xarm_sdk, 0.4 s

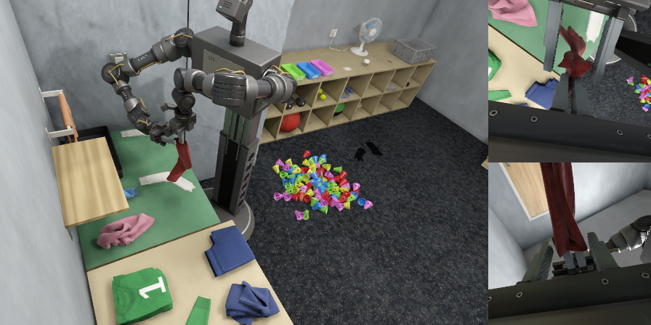R 389 -12 1181, 0 98 21, -100 0 0, 53. L 389 12 1188, 0 0 -100, -100 0 0, 6. Base. Camera 1138 690 2058, -65 -32 -69, -56 81 15
right.set_servo_cartesian([388.7, -11.6, 1180.8, -0.9, 77.8, 89.2])
right.set_gripper_position(410)
left.set_servo_cartesian([389.0, 12.4, 1188.3, -179.8, 0.1, -90.2])
left.set_gripper_position(46)
base.move(0.0, 0.0, 0.0)

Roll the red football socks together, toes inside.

right.set_servo_cartesian([388.8, -11.8, 1180.7, -0.9, 77.8, 89.2])
right.set_gripper_position(0)
left.set_servo_cartesian([389.0, 12.4, 1188.3, -179.8, 0.1, -90.0])
left.set_gripper_position(0)
